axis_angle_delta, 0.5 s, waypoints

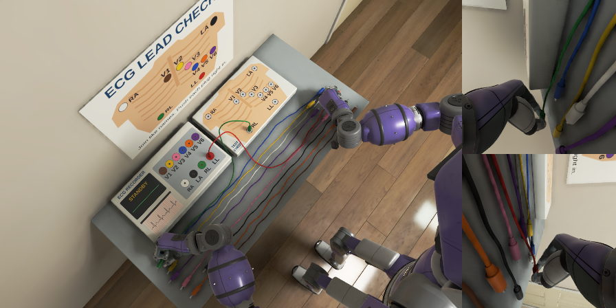R 473 -389 33, 5 -82 -57, 100 0 8, 1, tips 15 35 125, 16 56 126, 6 45 64, -10 43 57. L 546 412 33, -9 81 -58, -98 -17 -8, 1, tips 14 -35 124, 16 -57 125, 7 -45 63, -10 -43 56. Base. Camera 401 243 1054, 20 -21 -96, -75 -66 -1

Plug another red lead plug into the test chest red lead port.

right position: 4.7 5.0 9.5; rotation: 0.98 -0.15 -0.16 33.2; gripper: 0.0; thumb: 0.0 1.2 -0.4; index: 0.2 -1.4 -0.5; middle: 0.0 0.0 0.0; ring: 0.0 0.1 -0.1
left position: 3.5 -9.7 10.9; rotation: -0.97 -0.25 0.05 32.9; gripper: 0.0; thumb: 0.1 -1.0 -0.3; index: 0.2 1.1 -0.4; middle: 0.0 0.0 0.0; ring: 0.0 0.1 0.1
base: 0.0 0.0 0.0
